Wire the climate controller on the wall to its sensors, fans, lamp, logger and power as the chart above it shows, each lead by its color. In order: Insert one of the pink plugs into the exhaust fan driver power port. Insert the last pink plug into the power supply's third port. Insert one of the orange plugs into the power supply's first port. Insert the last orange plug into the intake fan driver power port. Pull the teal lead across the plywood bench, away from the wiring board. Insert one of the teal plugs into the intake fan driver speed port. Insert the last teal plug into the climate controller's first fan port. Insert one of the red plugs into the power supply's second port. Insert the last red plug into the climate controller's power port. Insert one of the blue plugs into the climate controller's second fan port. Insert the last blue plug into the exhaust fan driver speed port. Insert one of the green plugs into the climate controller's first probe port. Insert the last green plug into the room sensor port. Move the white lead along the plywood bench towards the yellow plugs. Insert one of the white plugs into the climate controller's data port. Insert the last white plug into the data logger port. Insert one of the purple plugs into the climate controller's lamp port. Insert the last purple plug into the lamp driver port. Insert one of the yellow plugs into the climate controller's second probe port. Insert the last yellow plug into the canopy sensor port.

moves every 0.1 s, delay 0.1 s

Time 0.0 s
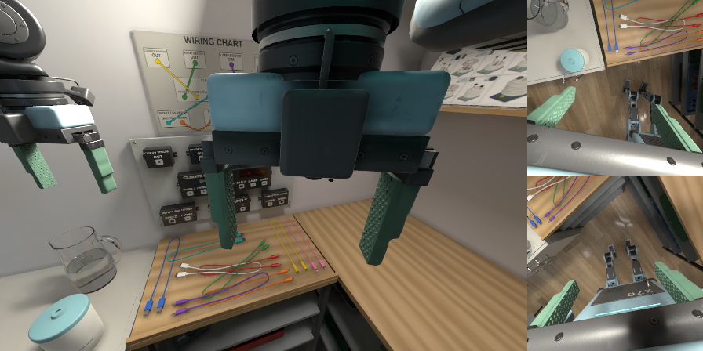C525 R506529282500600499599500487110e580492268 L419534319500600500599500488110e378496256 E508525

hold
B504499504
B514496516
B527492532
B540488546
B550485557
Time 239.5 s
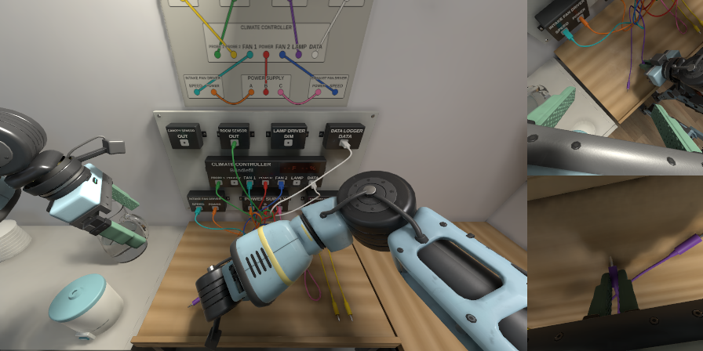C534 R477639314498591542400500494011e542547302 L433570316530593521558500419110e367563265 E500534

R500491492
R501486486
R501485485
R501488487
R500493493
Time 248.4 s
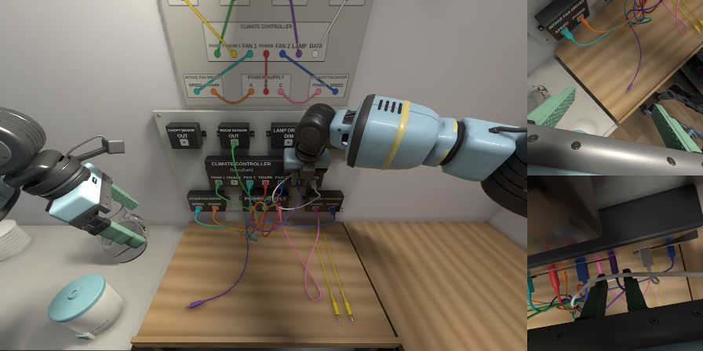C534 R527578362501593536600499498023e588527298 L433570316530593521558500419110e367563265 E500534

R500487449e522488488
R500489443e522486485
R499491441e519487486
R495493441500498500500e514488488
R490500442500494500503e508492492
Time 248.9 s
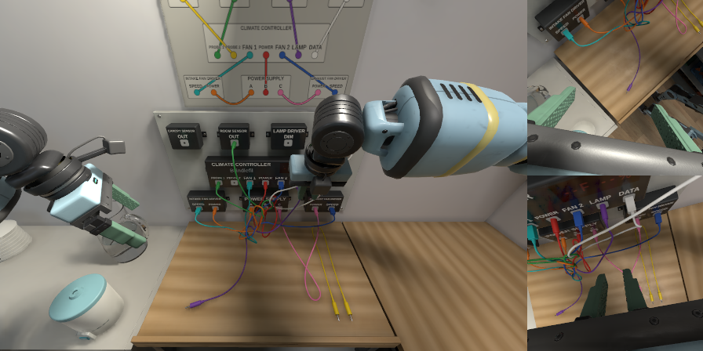C534 R526571335501593536600500499023e599519291 L433571316530593521558500419110e367563265 E500534

R478510451501485500500e499499500
R466518463503476500500e489505508
R459526476504471501500e485512513
R457528485505470502500e482516515
R457531489504470502500e482520515
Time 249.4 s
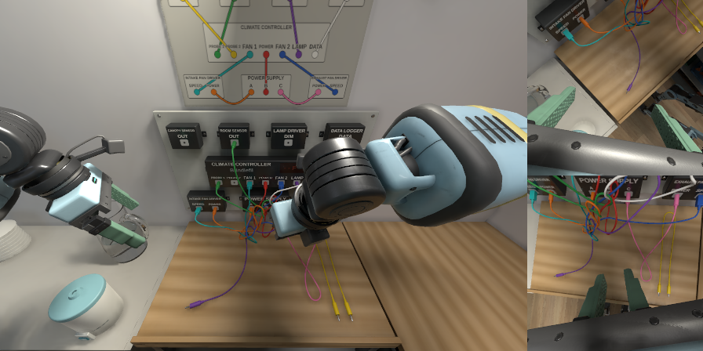C534 R511579314486591539594500535026e597519292 L433570316530593521558500419110e367563265 E500534

R456529489504470503500
R457529489504470504500
R457530488504470504500
R457529488504470505500e480525511
R457530488503470505500e479524510
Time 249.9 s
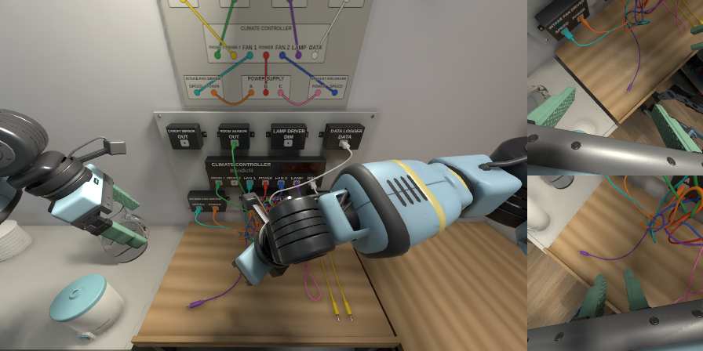C534 R488595308461587530561500579026e586532299 L433571316529593521558500419110e367563265 E500534

R458529488502470505500e478525508
R458528487502470505500e476524507
R458529487502470506500e473523506
R459531486501471506500
R462528489500472506500
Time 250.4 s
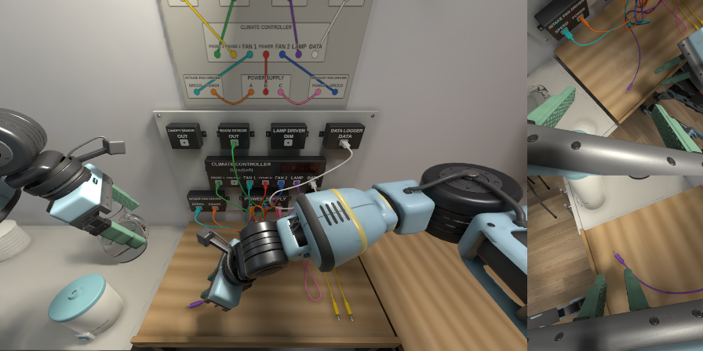C534 R468609301443582508515500599026e573544304 L433571316529593521558500419110e367563265 E500534

R466527491500474505500
R472529501500479504500
R479533514500485503500
R489530520500491502500
R497521519
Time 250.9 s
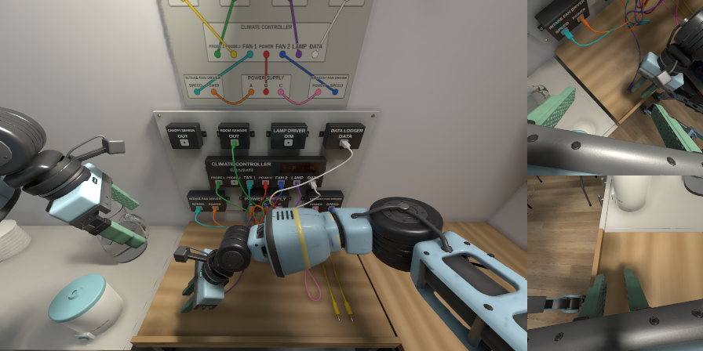C534 R450627300439577481471500596026e559561303 L433570316529593521558500419110e367563265 E500534

R500511513
R500505505500500500500
hold
hold
R500501501500500500497
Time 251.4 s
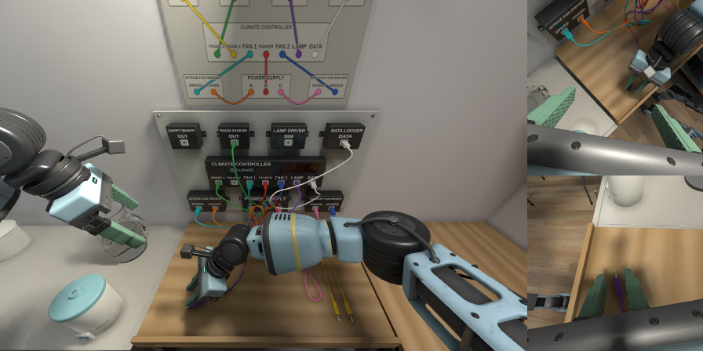C534 R450631305439577480469501595026e557568302 L433570316530593521558500419110e367563265 E500534

R502510500500500501500
R504519499
R504522499500500501500e502512497
R503519500500500501500
R502517500
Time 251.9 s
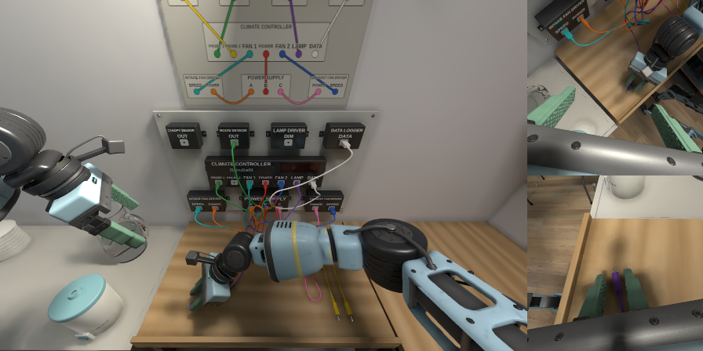C534 R451638304438576480469500595023e557572300 L433570316530593521558500419110e367563264 E500534

R501515500
R501509500
hold
hold
R500502500
R500501500500500499477
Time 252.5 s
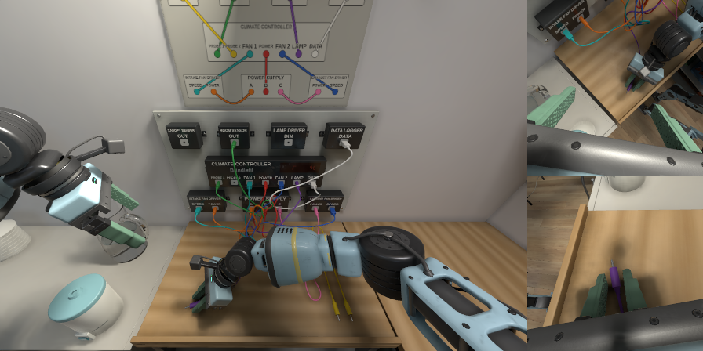C534 R452642304437575480469500595023e558576299 L433570316530593521558500419110e367563265 E500534

R500500500
hold
hold
R500498500
R500489499
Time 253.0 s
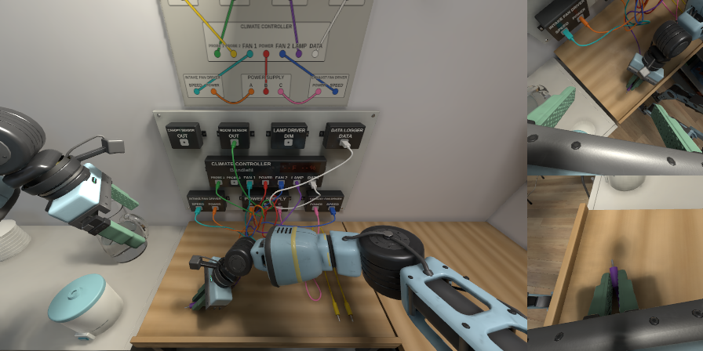C534 R452642304438576479469500595011e557575299 L433570316530593521558500419110e367563265 E500534

R500478499
R500468497e506477507
R501463492499501500500e507473507
R504461483496504500500e510470507
R507463477492509499500
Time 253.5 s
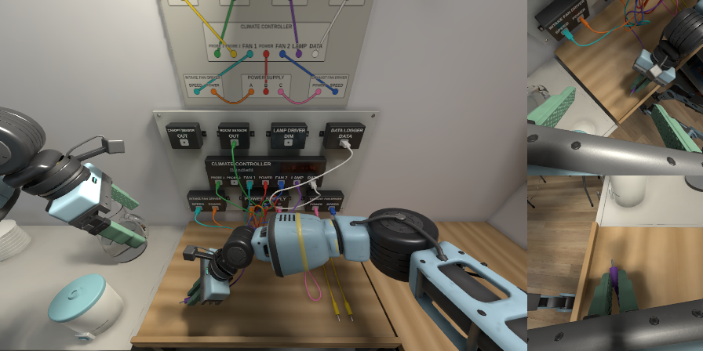C534 R452630303438576480470501595011e560567302 L433570316530593521558500419110e367563265 E500534

R512471483486516498500
R516478494481522497500
R519483501479524499500
R519483502479524501500e528491498
R518482502479524504500e530492496
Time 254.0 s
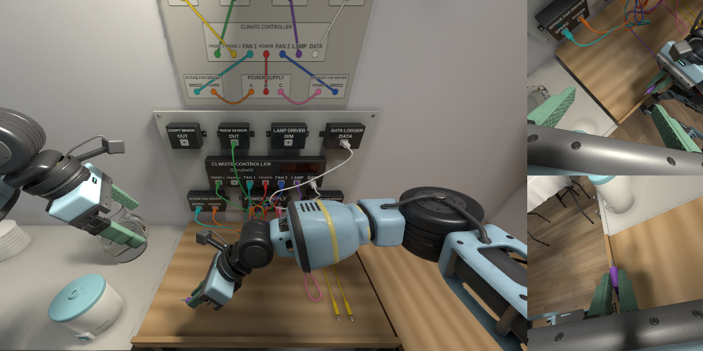C534 R460614297433571481506530595011e570555304 L433570316530593521558500419110e367563264 E500534

R517482503480524506500e530493495
R517483505481524509500
R517482506482524511500
R517481508482523512500e536512487
R518481509482523513500e539537480
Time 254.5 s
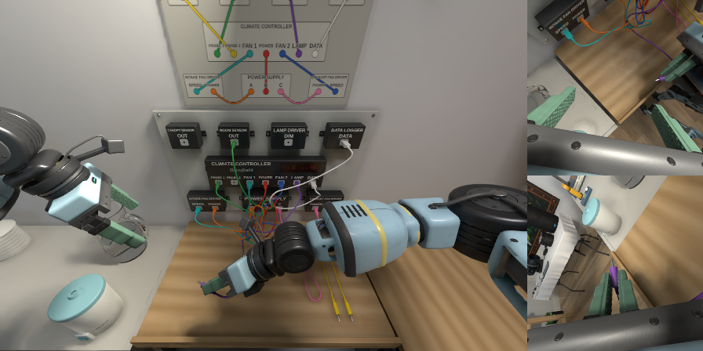C534 R469604299417555493536563568011e587552300 L433570316530593521558500419110e367563264 E500534

R518482512483524514500
R519482516484525514500
R519481519485525515500
R520481522486525516500
R520481525488525517500
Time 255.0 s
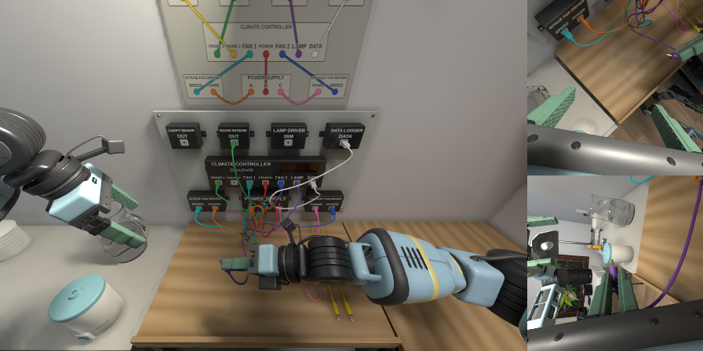C534 R479594307408534519538588528011e605576287 L433570316530593521558500419110e367563265 E500534

R521481528490525518500
R523479531493525520500
R526476533495525520500
R530475535497522518500e487535471
R532473535498517514500
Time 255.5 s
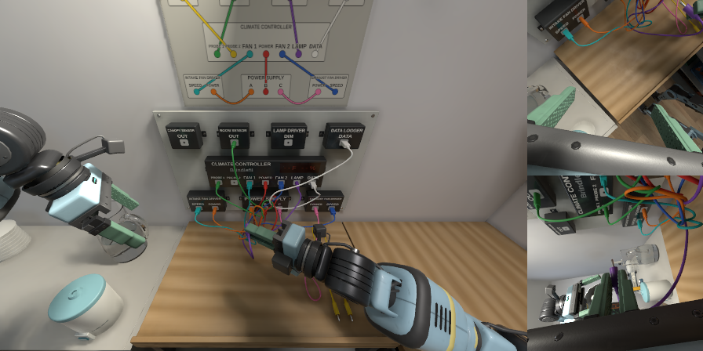C534 R491582323417509555512599502010e605602267 L433570316530593521558500419110e367563265 E500534

R531473532499511509500
R529474529500505504500
R528475528
R528475527
R527476526
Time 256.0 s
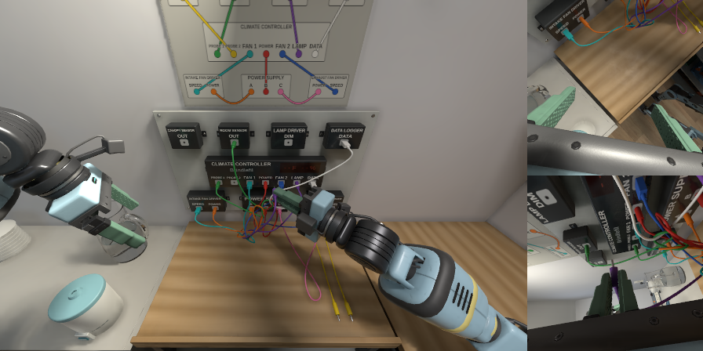C534 R507568339425501566501600500010e608600266 L433570316530593521558500419110e367563265 E500534

R524478524
R520482520500501501500e516472507
R515487516e512478504
R509492509500500500500e506488502
Re502496500
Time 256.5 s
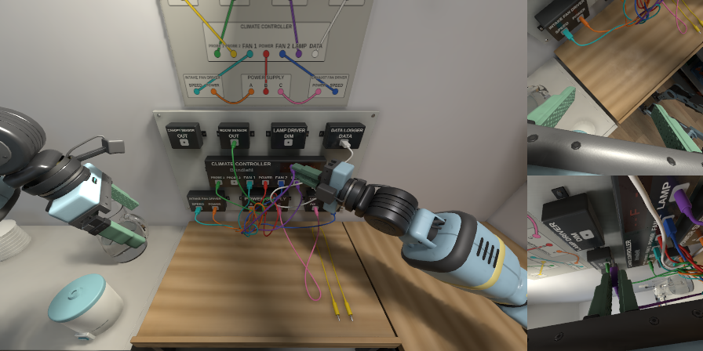C534 R518559351425500567500600500010e618584271 L433570316530593521558500419110e367563265 E500534

hold
R500500500
hold
hold
R498495505
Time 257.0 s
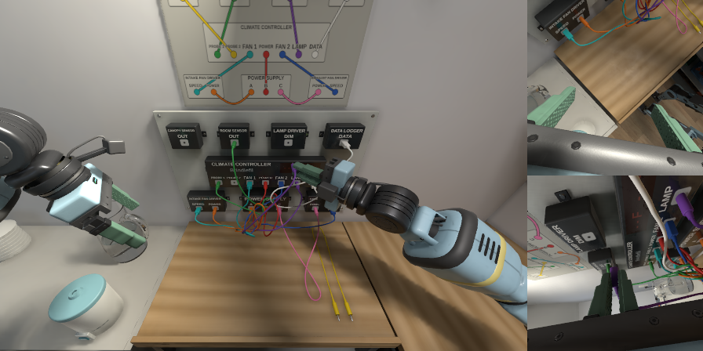C534 R518559351425501566500600500010e618583271 L433570316530593521558500419110e367563265 E500534

R497489510
R496486514499500500500
R497485516
R497486516
R498488515
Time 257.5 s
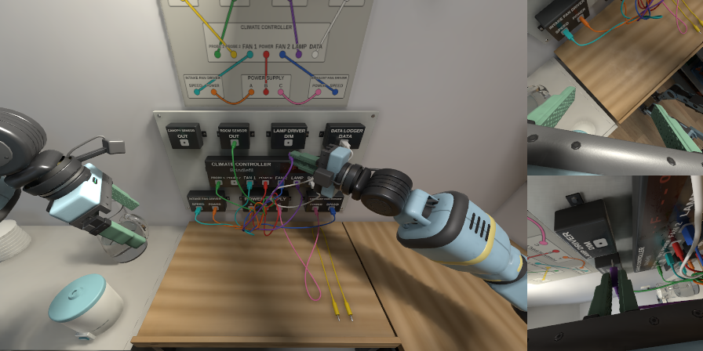C534 R517553357425501566500600499010e616579276 L433570316530593521558500419110e367563265 E500534

R499493513
R500497510
R500499506
hold
hold
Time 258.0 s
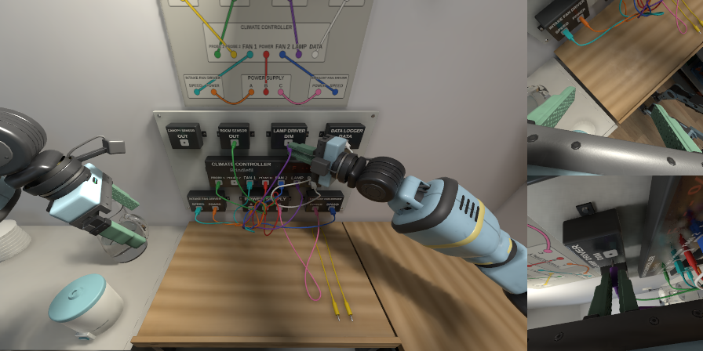C534 R516550363425501566501600499010e614575280 L433570316530593521558500419110e367563265 E500534

hold
R501500504
R501500508499501500500
R501500509
R501500509
R501500510
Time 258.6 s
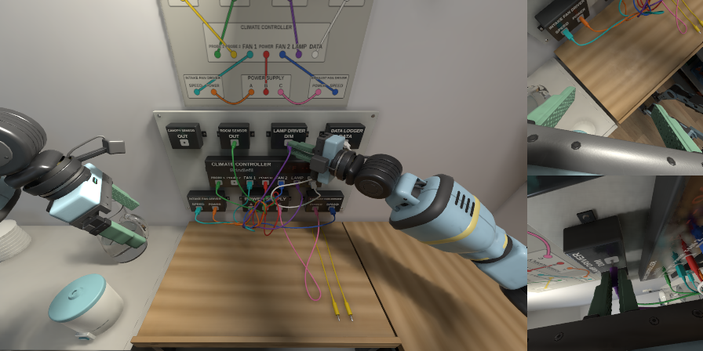C534 R516550365426502567501600498011e613574281 L433570316530593521558500419110e367563265 E500534

R500501510e499492504
R500501508e500494503
Re499498502
hold
hold
R501500509
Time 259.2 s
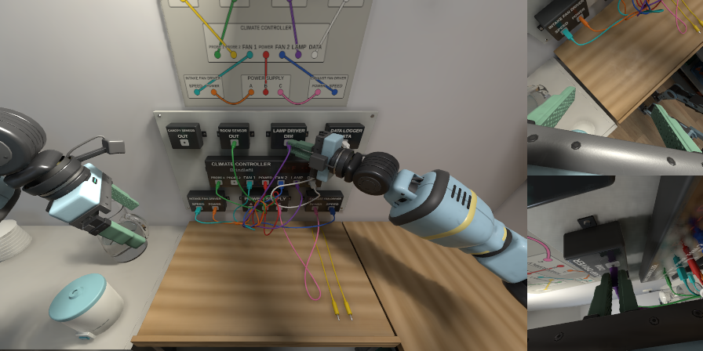C533 R516550367425502566501600498010e613572283 L433570316530593521558500419110e367563265 E500534

R501500511501501500500
R501500511
R500500507501501500500
R501500505500501500500
R501500502499501500500
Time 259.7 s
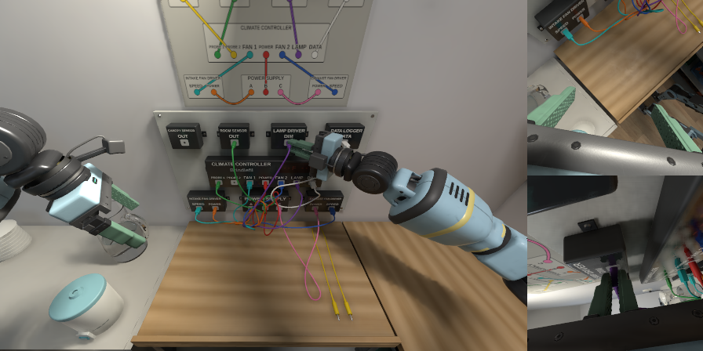C533 R516550369425501566501600499010e613570283 L433570316530593521558500419110e367563265 E500534

R500500500
R500500498
hold
hold
R500500498500500500513
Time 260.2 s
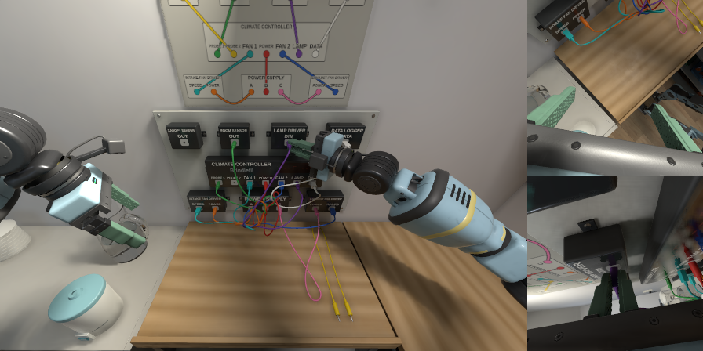C534 R516550368426502567501600499010e613572282 L433570316530593521558500419110e367563264 E500534

hold
hold
hold
R501501499
R508500492
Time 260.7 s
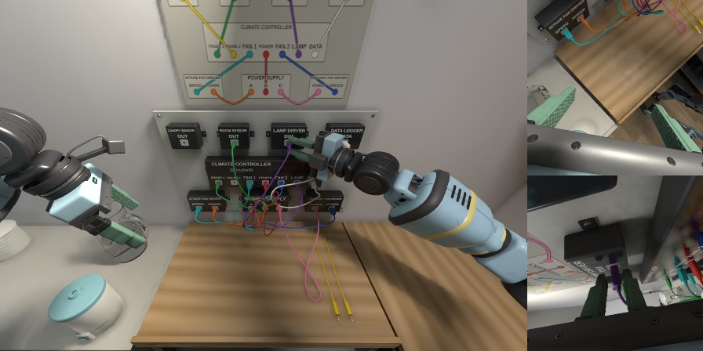C534 R516550368426501567501600499023e613572282 L433570316530593521558500419110e367563265 E500534

R516500484
R521499475
R521498466
R515496454
R509495445500499499506
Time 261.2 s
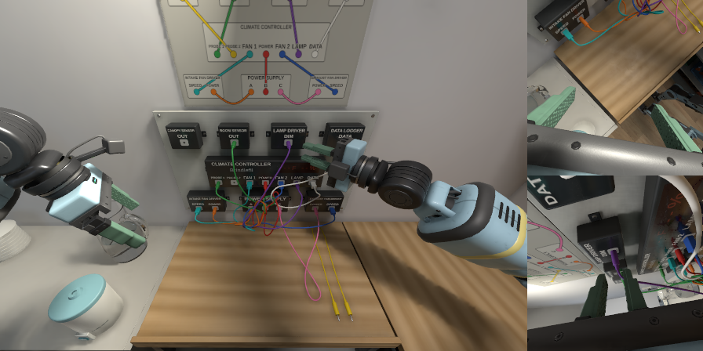C534 R525550355426502567501600498023e622573273 L433570316530593521558500419110e367563264 E500534

R505499438500494497500e529487465
R503505439501489494500
R501508456501487493500
R500509476500488494500e514465485
R500508488500490495500e510471491
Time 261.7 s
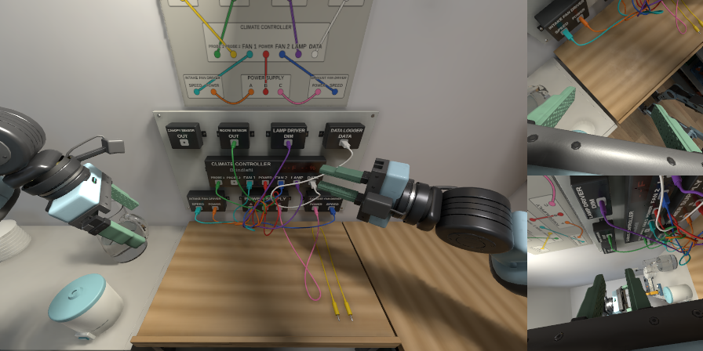C534 R528551327417507555509600500029e636565256 L433570316530593521558500419110e367563265 E500534

R501508491501491495500e505484494
R501509490501491495500
R501509488501490495500
R501514484502485492500
R501518481503479490500
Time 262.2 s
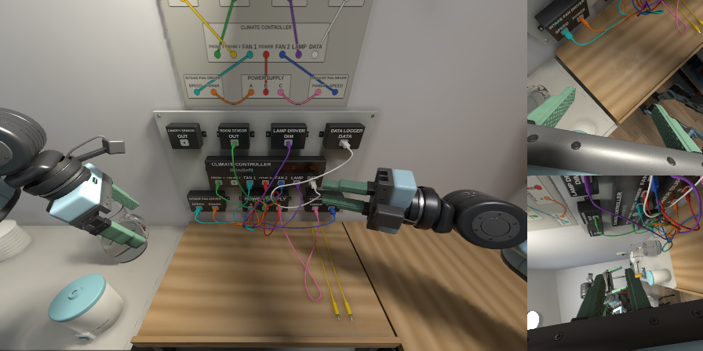C534 R529556321410515540518598504029e639558253 L433570316530593521558500419110e367563265 E500534

R502521478505476489500
R503523475507473488500
R504525474510472488500
R504526475512471490500
R505526476513472492500
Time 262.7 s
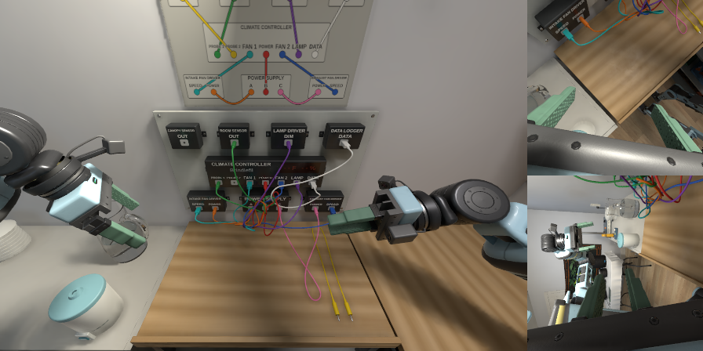C534 R530568308405532499530591528029e636566255 L433570316530593521558500419110e367563265 E500534

R506526477514472494500
R507526479515472495500
R507526480515472495500
R507526482515472496500
R507526484515472497500
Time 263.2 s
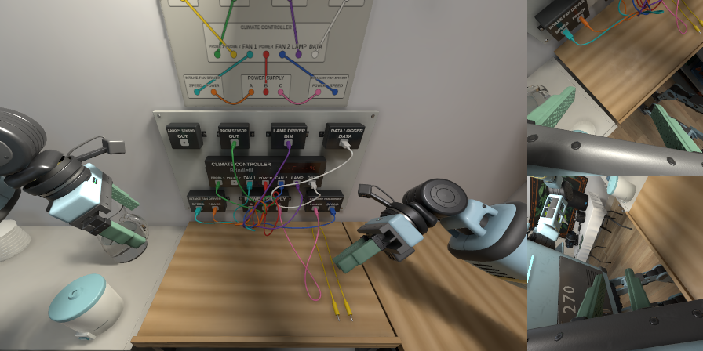C534 R534581297419545462513576563029e630573262 L433570316530593521558500419110e367563265 E500534

R508526486516472498500
R508525488516472498500e488504515
R508525490516472499500e489500515
R508525492515472500500e489502513
R508525494515472502500
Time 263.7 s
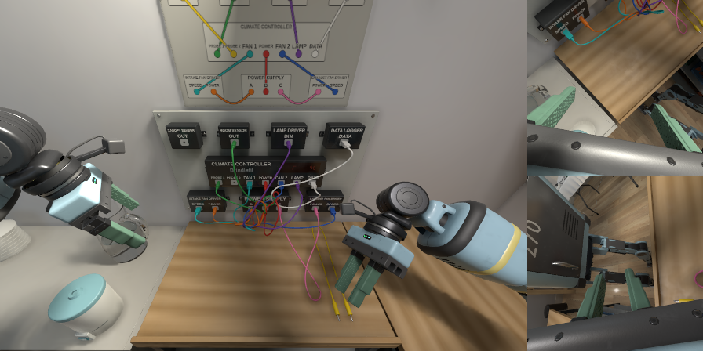C534 R538595290446561442475555580029e624576269 L433570316530593521558500419110e367563265 E500534

R509526495515472503500
R509526497515472504500
R508524499513472506500e493501508
R507524500511472509500e496493508
R506523500510472511500e497495506
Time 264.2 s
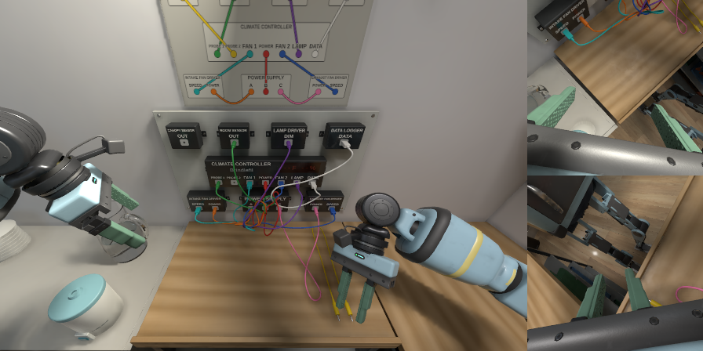C534 R543608288472573438432530567029e618579274 L433570316530593521558500419110e367563265 E500534

R506523500509471512500e497496505
R507524500507471513500e496501504
R506527508506475512500e494500506
R504533519504481510500e489501510
R503530525502488506500
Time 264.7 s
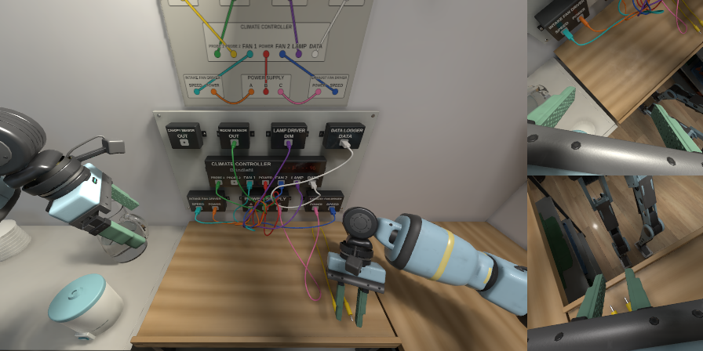C534 R546622290486576437404505527029e616578277 L433570316530593521558500419110e367563265 E500534

R502523522
R500514514501499501500
R500505506
R500501501
hold
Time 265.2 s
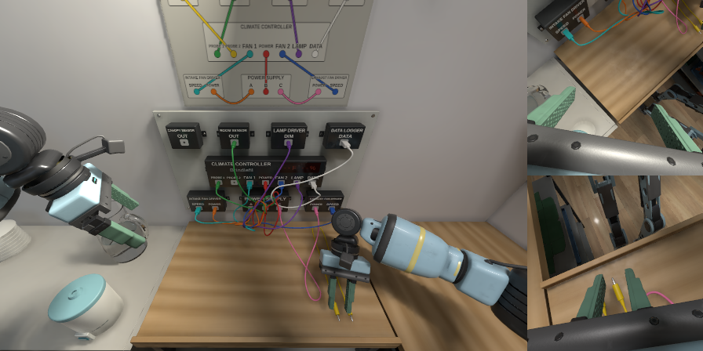C534 R547631298487576437402500520029e610580281 L433570316530593521558500419110e367563265 E500534

R500500500
R501503501499498500495
R502509503498494500500e492500506
R502514504497492500500e488497510
R503516505496491500500e486498511
R503517505497493500500e487502508
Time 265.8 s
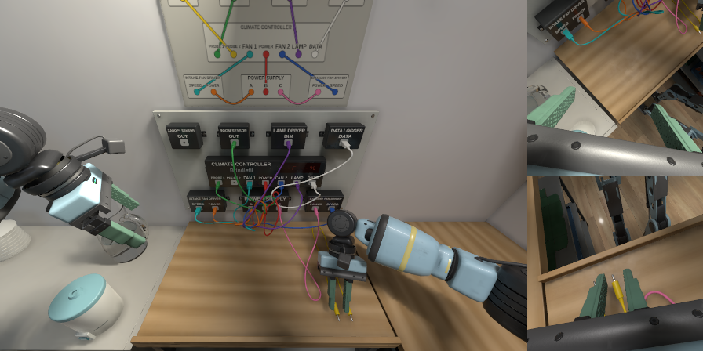C534 R547634299492575434401500513024e608580283 L433570316530593521558500419110e367563265 E500534

R502516504499496500500
R501513503500498500500
R501512502
R500509502
hold
